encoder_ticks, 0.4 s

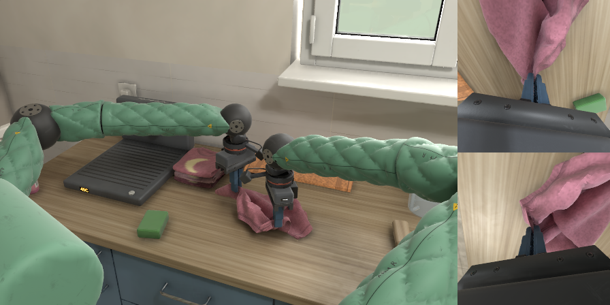R joints 122 33 -121 106 -67 72 -60, 749 -108 59, 0 0 -100, 85 52 0, 3. L joints 107 28 -101 92 -76 86 -53, 823 41 86, 0 0 -100, -91 42 0, 4. Torso joints 511. Camera -114 -372 744, 80 37 -47, 41 -91 -2
3438,2428,667,3254,1281,2866,1369,3,3269,2369,899,3096,1189,3032,1450,4,511

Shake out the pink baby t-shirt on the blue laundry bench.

3488,2440,674,3199,1335,2931,1439,6,3306,2361,909,3079,1224,3062,1547,1,511
